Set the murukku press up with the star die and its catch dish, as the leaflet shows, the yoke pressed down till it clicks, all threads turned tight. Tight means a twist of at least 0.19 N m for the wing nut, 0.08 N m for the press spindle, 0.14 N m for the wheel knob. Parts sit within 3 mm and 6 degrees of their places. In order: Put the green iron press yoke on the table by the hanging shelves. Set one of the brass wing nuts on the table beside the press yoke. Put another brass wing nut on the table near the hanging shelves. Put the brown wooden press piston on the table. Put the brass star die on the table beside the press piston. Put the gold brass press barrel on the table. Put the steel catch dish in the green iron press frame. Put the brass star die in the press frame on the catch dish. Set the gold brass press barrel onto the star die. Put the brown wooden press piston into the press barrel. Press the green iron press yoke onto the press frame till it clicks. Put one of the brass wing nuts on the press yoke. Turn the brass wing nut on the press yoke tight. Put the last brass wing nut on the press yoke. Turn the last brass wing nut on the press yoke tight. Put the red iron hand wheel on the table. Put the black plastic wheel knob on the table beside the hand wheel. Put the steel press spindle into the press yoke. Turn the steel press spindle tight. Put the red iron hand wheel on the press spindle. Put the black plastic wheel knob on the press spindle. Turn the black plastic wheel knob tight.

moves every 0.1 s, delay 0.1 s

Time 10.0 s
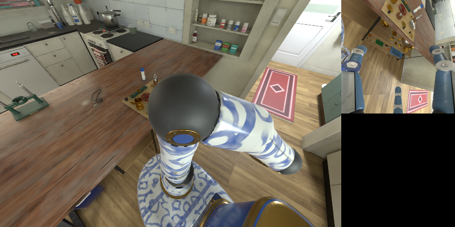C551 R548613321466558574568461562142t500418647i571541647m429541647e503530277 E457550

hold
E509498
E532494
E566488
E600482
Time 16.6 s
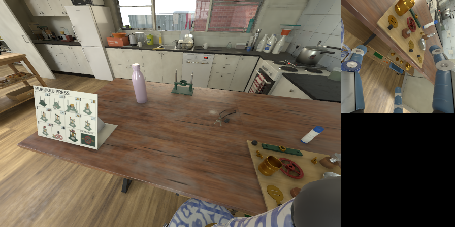C540 R602617236544558569589461477142t500418647i571541647m429541647e540533250 E514540

hold
E494501
E474503
E443506
E408509
E378511
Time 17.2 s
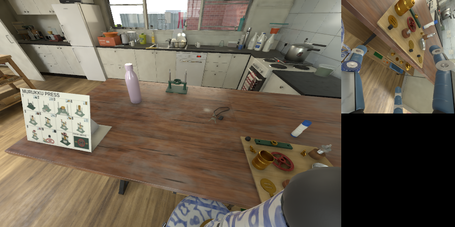C541 R601617245538558572591461485142t500418647i571541647m429541647e538533254 E509541

E360513
E355514
E364513
E386511
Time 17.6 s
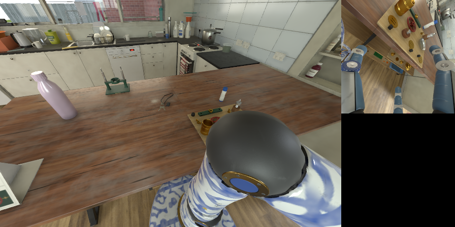C544 R577615296495558581586461533142t500418647i571541647m429541647e519532271 E478543

E420507
hold
hold
hold
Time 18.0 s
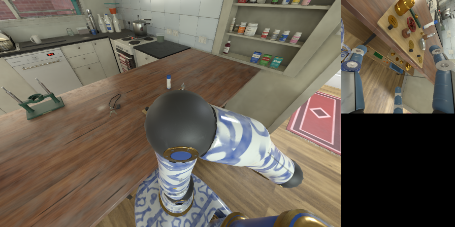C546 R544615322463558572565461565142t500418647i571541647m429541647e501531276 E454546

hold
hold
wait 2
R495494512501497494500t500505500i496498500m504498500
R489489526502493488500t500510500i491495500m509495500
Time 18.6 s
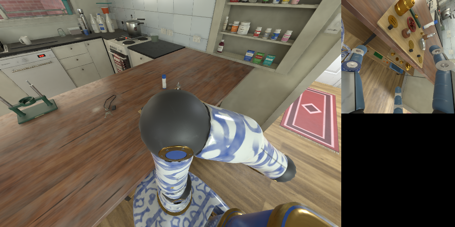C546 R543615323462558572564461566142t500418647i571541647m429541647e500531276 E454546

R486486541501488479500t500511500i490494500m510494500
R487486551501483472500t500510500i491495500m509495500
R486486555499479467500t500507500i491495500m509495500
R485488554497477465500t500506500i491495500m509495500e482504495
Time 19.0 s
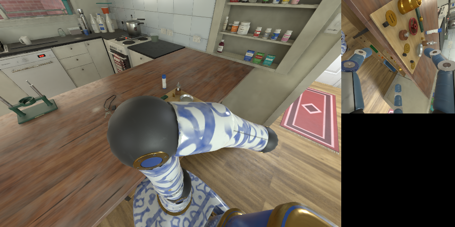C546 R538610341469570565532444576120t500432647i559534647m441534647e488533272 E454546

R483490552496475465500t500505500i491495500m509495500e489502499
R480491550496473466500t500506500i491495500m509495500e498500502
R478492547496470469500t500507500i491494500m509494500e506498505
R476493545496468471500t500508500i491494500m509494500e512497510
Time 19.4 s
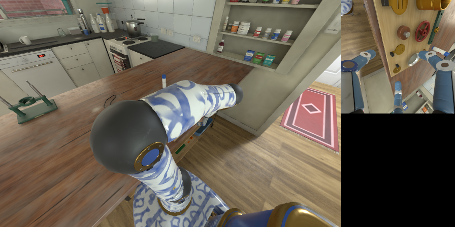C546 R533607359484584552481446582102t500438647i549529647m451529647e486533272 E454546

R473495544496466473500t500508500i490494500m510494500
R470496543497464475500t500508500i490494500m510494500
R467496541497463477500t500508500i489494500m511494500
R465497539497462479500t500508500i494497500m506497500
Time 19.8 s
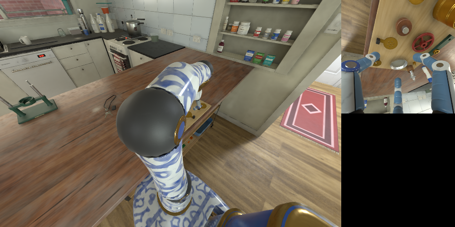C546 R522605377495591540427469561077t500448647i538522647m462522647e494532278 E454546

R462499537497461480500t500511500i495497500m505497500
R460500536498461482500t500512499i496498499m504498499
R456502535498461482500t500503499i494497498m506497498
R453505533498460482500t500511497i482490494m518490494
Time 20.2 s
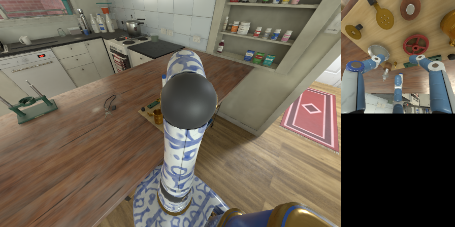C546 R505604395502594534400500505056t500462647i530517647m470517647e511534295 E454546

R450510531496462481500t500504500i500500501m500500501
R450514529493465479500t500509499i493496498m507496498e504525562
R454521525492471480500t500499501i509505502m492505502e492529561
R462525519492476482500i506503501m494503501e483529552
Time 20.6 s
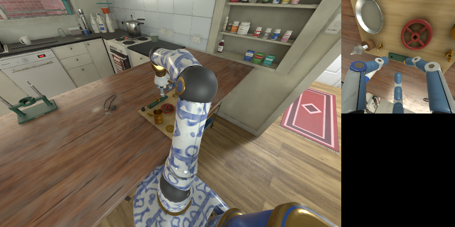C546 R487608406510595530413523457041t500468646i523513645m477513645e514540314 E454546

R474526511493482487500t500497501m493504502
R486524506495488491500
R495515502498494496500
R498505500
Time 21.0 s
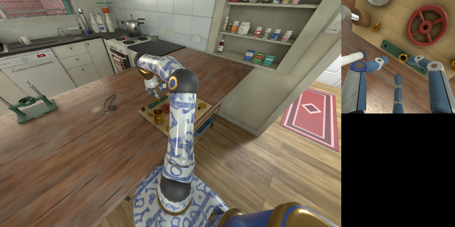C546 R476618412522595523433532433050t500466646i528516646m471517647e508550330 E454546

R501501499500500500500
hold
hold
hold
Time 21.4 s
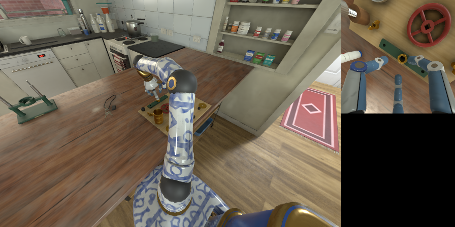C546 R476620412522595523435532431051t500466646i529516646m471517647e508550331 E454546

hold
R502510499
R504519498
R504521498
R502518498
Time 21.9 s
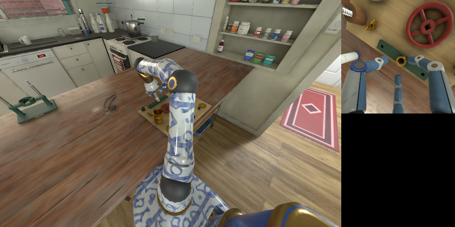C546 R476624411522595523435532431051t500466646i529516646m471517647e508551331 E454546

R501517499
R500515500t500502500i498499500m502499500
R500509500t500505500i496498500m504497500
hold
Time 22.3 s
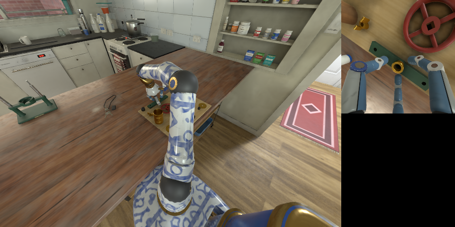C546 R477631411522595523435532431049t500467646i528516646m472516646e509552332 E454546

Rt500505500i496498500m504498500
Rt500504500i496498500m504498500
Rt500504500m504498500
Rt500504500i496499500m504498500
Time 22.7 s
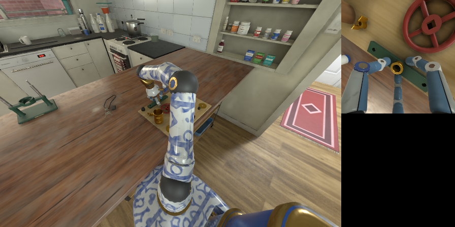C546 R477632411522595523435532431039t500473646i524513646m476513646e509552332 E454546

Rt500504500i497498500m500501500
Rt500504500i497498500
Rt500499500i501500500m501500500
Rt500509496i489494495m514492494
Rt500518491i477487487m526485486
